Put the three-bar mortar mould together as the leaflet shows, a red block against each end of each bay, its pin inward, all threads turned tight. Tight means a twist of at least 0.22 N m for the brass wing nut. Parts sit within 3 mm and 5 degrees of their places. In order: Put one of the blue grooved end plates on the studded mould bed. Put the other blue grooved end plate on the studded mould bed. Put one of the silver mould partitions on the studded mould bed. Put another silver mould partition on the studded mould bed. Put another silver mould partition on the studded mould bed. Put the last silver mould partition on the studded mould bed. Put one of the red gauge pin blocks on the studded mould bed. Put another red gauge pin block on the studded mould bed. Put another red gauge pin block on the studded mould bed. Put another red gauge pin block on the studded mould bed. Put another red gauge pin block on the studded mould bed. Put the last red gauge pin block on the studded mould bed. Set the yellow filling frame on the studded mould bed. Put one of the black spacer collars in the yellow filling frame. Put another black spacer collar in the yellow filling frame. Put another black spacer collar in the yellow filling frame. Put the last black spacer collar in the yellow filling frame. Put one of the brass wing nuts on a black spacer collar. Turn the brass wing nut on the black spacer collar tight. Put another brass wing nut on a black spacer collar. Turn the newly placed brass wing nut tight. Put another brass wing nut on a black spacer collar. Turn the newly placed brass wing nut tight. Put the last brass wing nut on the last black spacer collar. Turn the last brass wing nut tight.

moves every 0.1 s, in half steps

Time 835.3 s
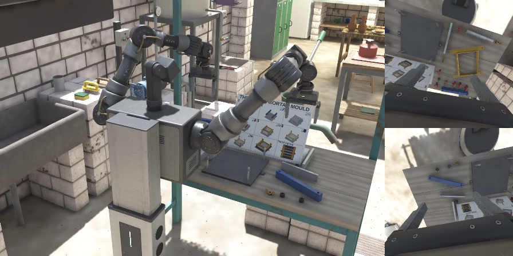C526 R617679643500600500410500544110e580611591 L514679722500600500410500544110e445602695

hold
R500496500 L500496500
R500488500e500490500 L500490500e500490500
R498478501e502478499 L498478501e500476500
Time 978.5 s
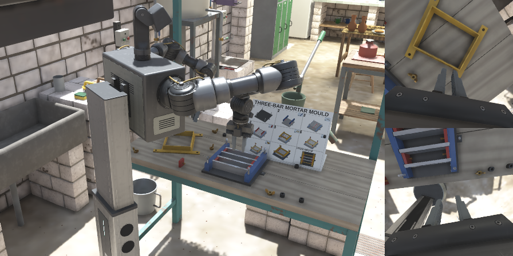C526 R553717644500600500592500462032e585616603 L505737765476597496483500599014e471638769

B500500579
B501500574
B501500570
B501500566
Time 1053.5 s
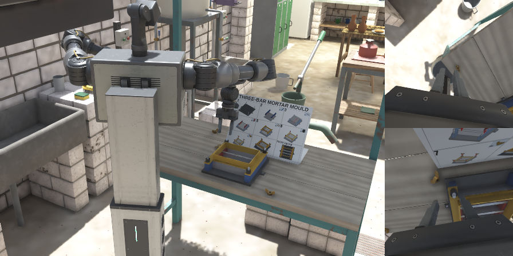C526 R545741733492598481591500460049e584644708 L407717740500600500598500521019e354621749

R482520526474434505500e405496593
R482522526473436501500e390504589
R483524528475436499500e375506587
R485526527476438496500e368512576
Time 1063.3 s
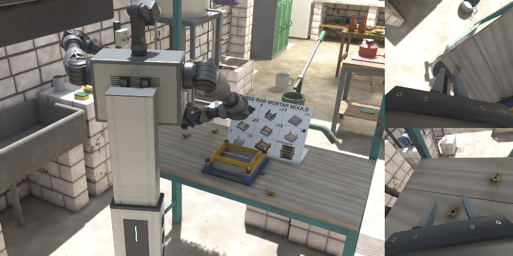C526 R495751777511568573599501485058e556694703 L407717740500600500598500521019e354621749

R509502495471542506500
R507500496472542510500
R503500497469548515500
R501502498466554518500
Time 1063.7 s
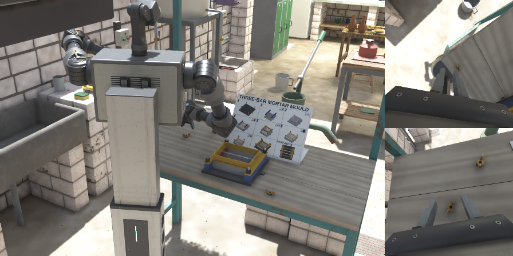C526 R496752776524581554591501459058e537710694 L407716740500600500598500521019e354621749

R497502497465558522500
R495498497468558528500
R493498498471560531500
R493498498474560534500
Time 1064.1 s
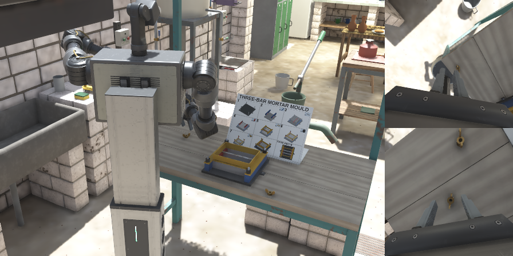C526 R496752775521596517562500422058e516713696 L407717740500600500598500521019e354621749

R490496501479558535500
R488496501483556536500
R492496502490540525500
hold
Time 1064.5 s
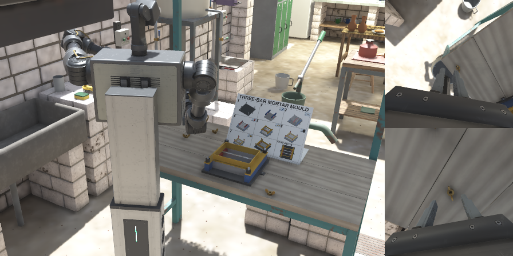C526 R493752775500600500529500404058e505710699 L407717740500600500598500521019e354621749

hold
R500498500
R500500500500500500500
hold
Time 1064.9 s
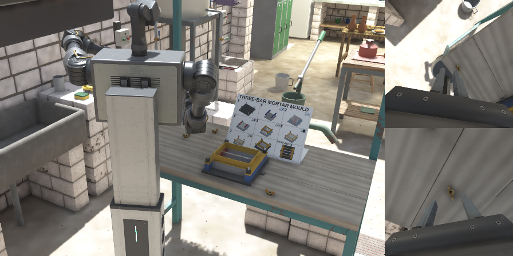C526 R493752775500600500528500404058e505710699 L407716740500600500598500521019e354621749

hold
R503506495500490500478
R506512490499484498500
R504510491499488498500
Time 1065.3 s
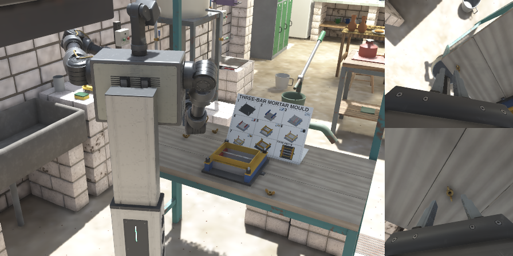C526 R494753774500600500532500405058e505711698 L407717740500600500598500521019e354621749

R501504498
R500508500
R500518500
R500536500
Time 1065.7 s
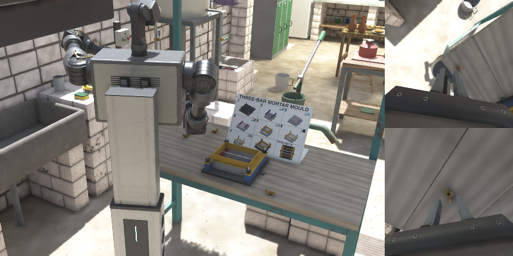C526 R494755774500600500535500406036e505711698 L407717740500600500598500521019e354621749

R502550499
R502552499
R500544500
R499524498
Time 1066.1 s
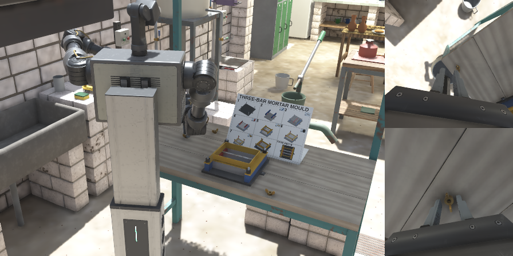C526 R494765774500600500535499406036e506711697 L407717740500600500598500521019e354621749

R499508498
hold
hold
hold
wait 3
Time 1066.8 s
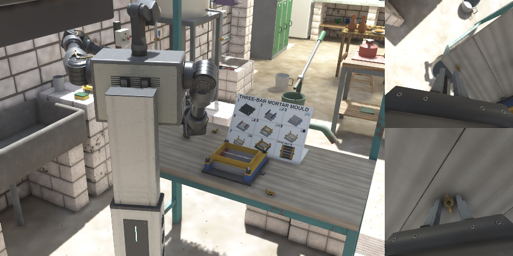C526 R494766774500600500535500406036e506712697 L407717740500600500598500521019e354621749

R502500501500500500464
hold
R500498500
hold
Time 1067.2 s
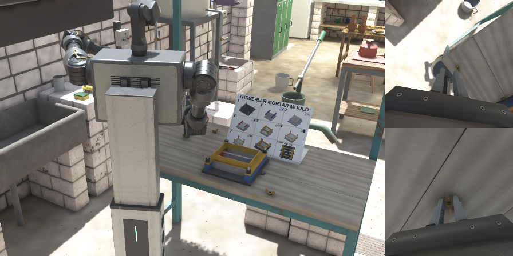C526 R494766774500600500535500406021e506712697 L407717740500600500598500521019e354621749

hold
R500500500
R500492500
R500478500
R502460501507500496500
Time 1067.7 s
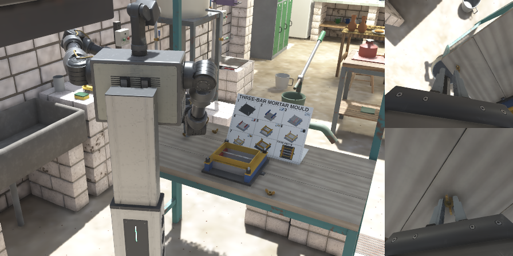C526 R494764774500600500535500406020e506712697 L407717740500600500598500521019e354621749

R505446505518500489500
R506438507524500481500
R504434507529500477500
R506438507531500477500
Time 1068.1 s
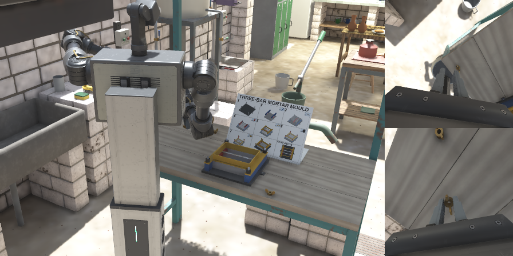C526 R495750775515597519536513408020e513714694 L407717740500600500598500521019e354621749

R507442509531500477500
R507446509531500477500
R505450509531500477500
R504458507529500477500
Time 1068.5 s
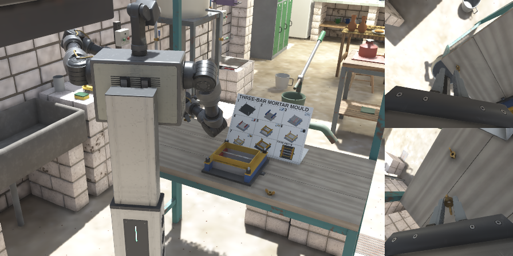C526 R497739777531586540539527412020e529710697 L407717740500600500598500521019e354621749

R504464507529500477500
R505476505524498483500
hold
R500498500501500498500
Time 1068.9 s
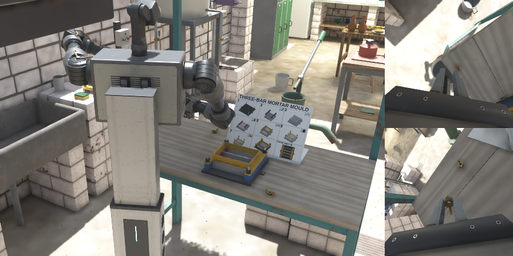C526 R498735778538577552543535417020e539703704 L407717740500600500598500521019e354621749

R498500499
hold
hold
hold
R507500494508496508500
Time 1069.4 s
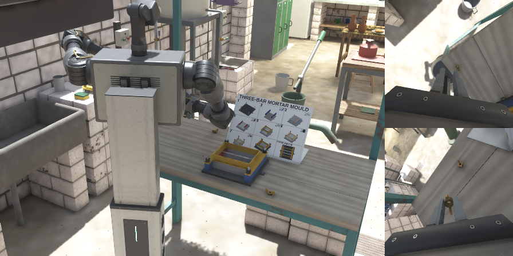C526 R497735778539577551543534416020e538703704 L407717740500600500598500521019e354621749

R512498490519492516500
R515498487524490520500
R515496486524488520500
R513496486524488520500
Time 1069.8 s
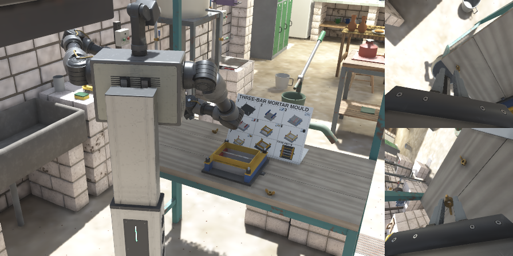C526 R499735776528573563543549424020e552700699 L407717740500600500598500521019e354621749

R511496489524488518500
R509496489519490517500e570428520
R511498489517492516500e554422531
R508500492509494510500e531448522
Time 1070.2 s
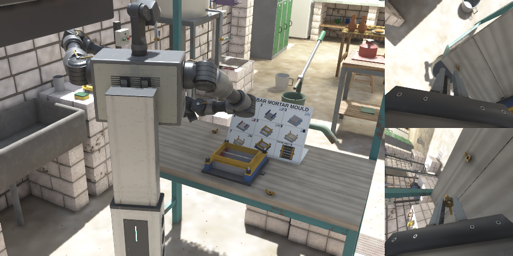C526 R502734773512563576540568438020e566686703 L407717740500600500598500521019e354621749

Re511478511
R499500498500500500500e500500500
Re498504499
hold
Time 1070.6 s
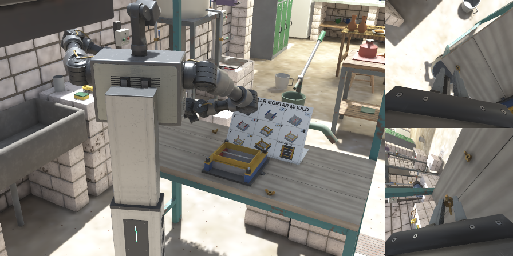C526 R503734772510562577539569439020e568683705 L407717740500600500598500521019e354621749

hold
hold
Re502478516
Re503466526
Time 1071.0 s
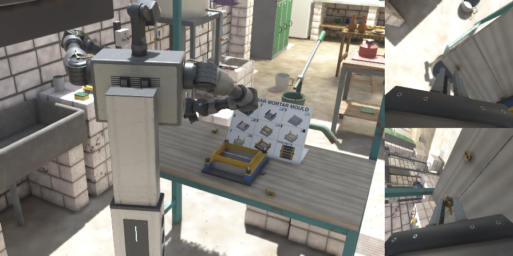C526 R503734772510562578539569439020e568681706 L407716740500600500598500521019e354621749

Re502468522
Re499480517
Re494476522
R500500500500500500500e490476525
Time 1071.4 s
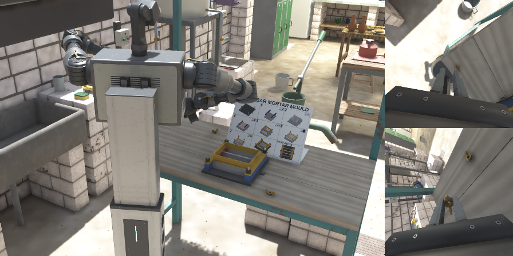C526 R502734772510562578540569440020e567674712 L407717740500600500598500521019e354621749

R500500500e486476525
Re483474528
Re478472531
Re472470535
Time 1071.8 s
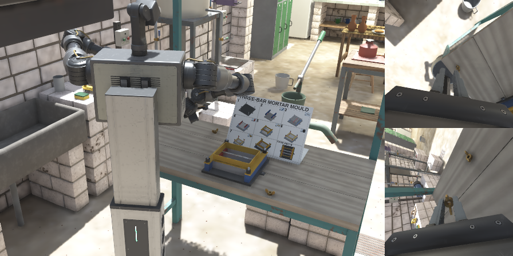C526 R502734772510562578540569440020e564667718 L407717740500600500598500521019e354621749

Re467466538
Re461462540
Re454456542
Re446448544
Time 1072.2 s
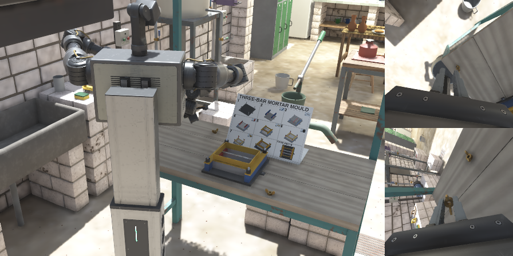C526 R502734772510562578540569440020e556658727 L407717740500600500598500521019e354621749

Re445450540
hold
Re486492508
hold
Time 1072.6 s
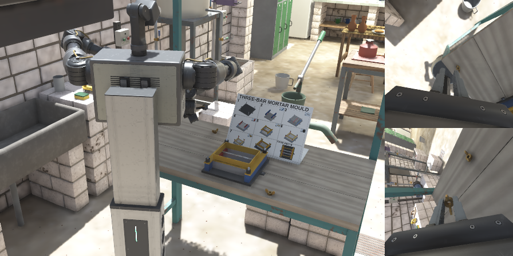C526 R502734773510562578539569440020e548651733 L407717740500600500598500521019e354621749

hold
hold
R509490493498502501500
R519480484494504502500
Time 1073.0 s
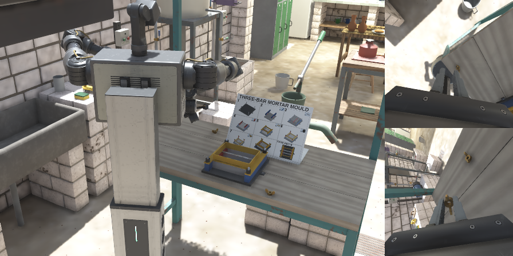C526 R504733772511563577539569438020e549651732 L407717740500600500598500521019e354621749

R536478473490506501500
R554484462486508502500e534484488
R572488451482512503500e544468488
R584492443478514504500e560464471
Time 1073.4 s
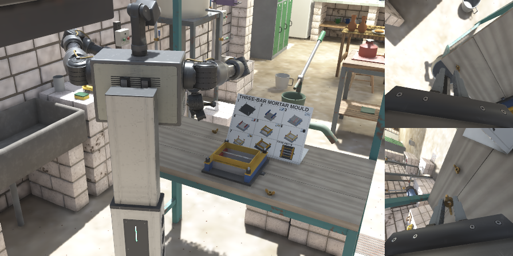C526 R516730763514571569533562429020e557649729 L407717740500600500598500521019e354621749

R591496437476516505500
R590500436477516506500
R589502434477516506500
R591504433475516507500
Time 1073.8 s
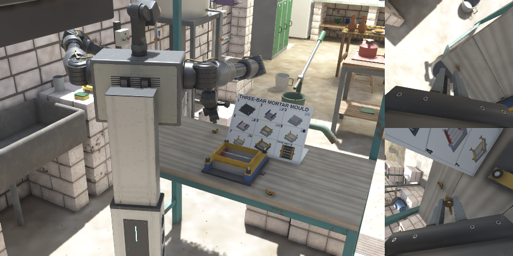C526 R532730751517581556523552418020e575644717 L407717740500600500598500521019e353621749

R589504434475516509500
R588504434478516510500e586478399
R586506435478514510500
R586508435478514510500
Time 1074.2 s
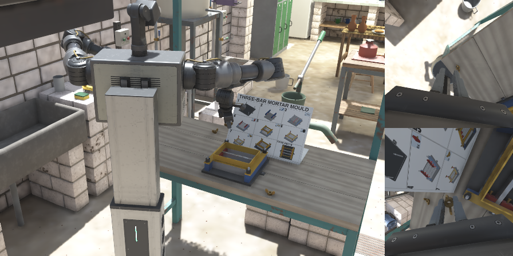C526 R551731737517590539510538408020e593640697 L407717740500600500598500521019e353621749

R586510435478514510500
R586512435478516510500
R588512434478516512500
R586514437478516512500
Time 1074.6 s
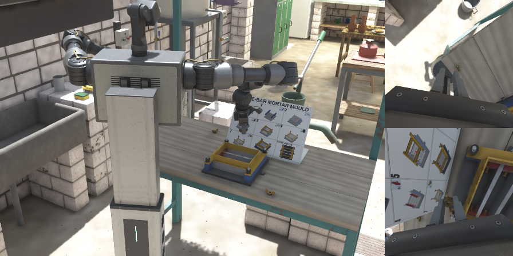C526 R571733722512597521496521402020e603638674 L407717740500600500598500521019e353621749

R584516437478514512500
R582518436478514512500
R578522439480514512500
R572524445484514511500
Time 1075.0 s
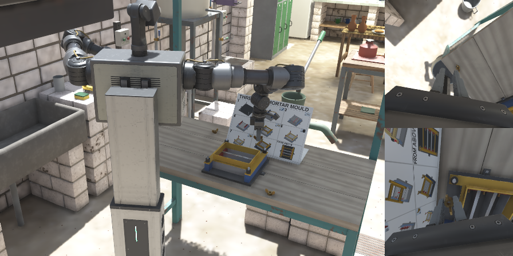C526 R586737710505600507486507401020e607637659 L407716740500600500598500521019e353621749

R555528458488510510500
R536530473491506507500
R518518489
R505506496
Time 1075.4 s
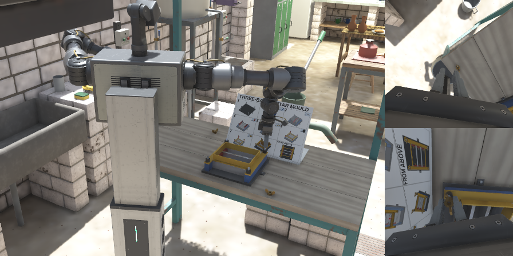C526 R595743704500600500480500402020e607638656 L407716740500600500598500521019e353621749

hold
hold
hold
hold
hold
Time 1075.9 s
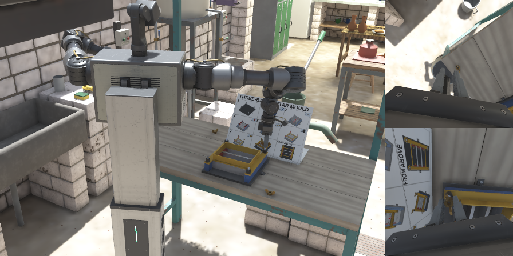C526 R595743704500600500481500402020e607638655 L407716740500600500598500521019e354621749

R498500501
hold
hold
hold
R498504501500502500500
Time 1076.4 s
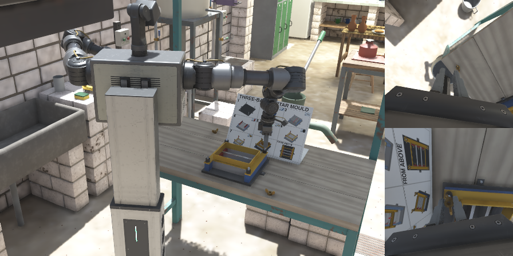C526 R595743704500600500480500402020e607638656 L407716740500600500598500521019e354621749

R498508501
R500512500
R500512500
R500512500
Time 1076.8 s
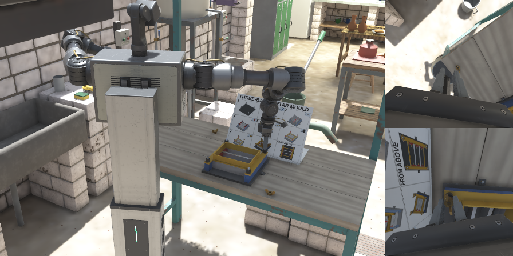C526 R595745704500600500480500402020e607639657 L407717740500600500598500521019e354621749

R499510498
R499508498
R498504501500506500500e500494508
R498502499500546500500
